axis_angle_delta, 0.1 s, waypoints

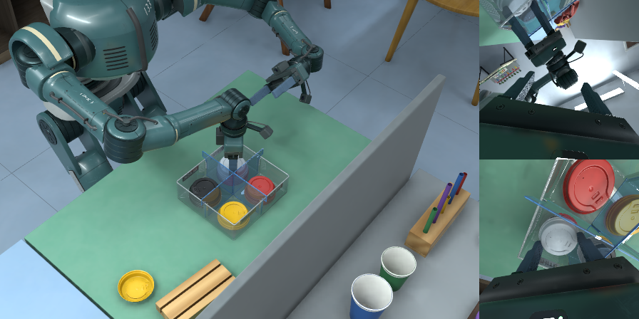R 427 42 835, 0 0 -100, 65 -76 0, 68. L 429 162 988, 0 -100 0, 71 0 71, 92. Base. Camera 1116 -802 2072, -41 52 -75, 76 65 3

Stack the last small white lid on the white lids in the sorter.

right position: 0.0 0.0 -0.2; rotation: 0.60 -0.76 0.26 0.1; gripper: 8.4
left position: 0.0 0.1 0.0; rotation: 0.99 -0.05 -0.14 0.8
base: 0.0 0.0 0.0
